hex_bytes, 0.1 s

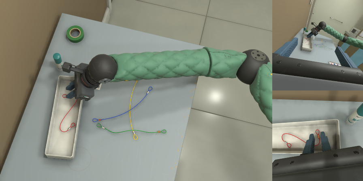R -211 1362 546, -58 81 -4, -7 0 100, 19. L -282 1153 79, 27 7 96, 96 -14 -26, 110. Camera 2251, 1 93 38, 100 -1 0

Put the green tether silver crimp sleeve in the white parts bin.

81D7C372E7CF7F7835C54800800800800800800000
